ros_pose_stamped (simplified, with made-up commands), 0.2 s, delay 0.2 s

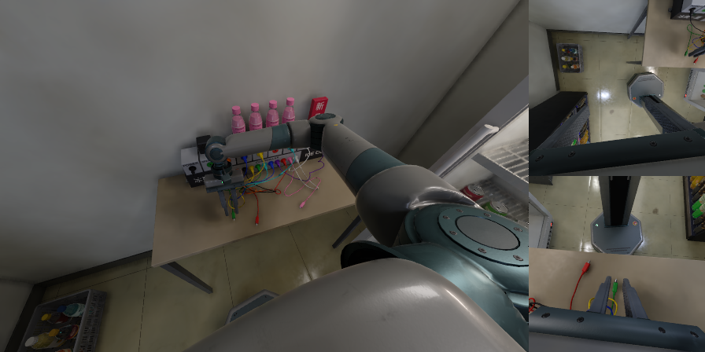R 484 -72 72, -32 7 -95, 22 97 0, 27. L 405 477 505, -12 -4 -99, 3 -100 3, 128. Base. Head -27 50. Camera 124 -33 685, 58 -29 -76, -45 -89 0
right_pose: {position: {x: 0.4837, y: -0.0723, z: 0.0716}, orientation: {x: -0.111, y: -0.980, z: -0.018, w: 0.163}}
right_gripper: {position: 0.0268}
left_pose: {position: {x: 0.4054, y: 0.4772, z: 0.5048}, orientation: {x: 0.998, y: 0.012, z: -0.059, w: 0.018}}
left_gripper: {position: 0.1280}
base: {forward: 0.0000, left: 0.0000, turn_left: 0.000}
head: {pan: -0.465, tilt: 0.867}

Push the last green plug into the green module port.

right_pose: {position: {x: 0.4937, y: -0.0766, z: 0.0581}, orientation: {x: -0.111, y: -0.980, z: -0.018, w: 0.163}}
